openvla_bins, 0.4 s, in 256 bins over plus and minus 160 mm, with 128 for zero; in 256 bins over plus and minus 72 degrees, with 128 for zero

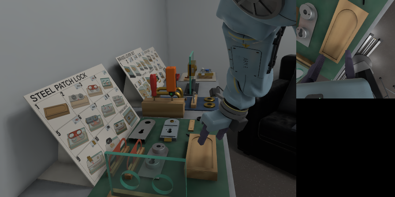R 199 105 582, -16 79 59, 90 -13 42, 55. Base. Camera 403, -8 -94 -34

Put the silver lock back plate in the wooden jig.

50 141 143 131 81 112 195 128 128 128
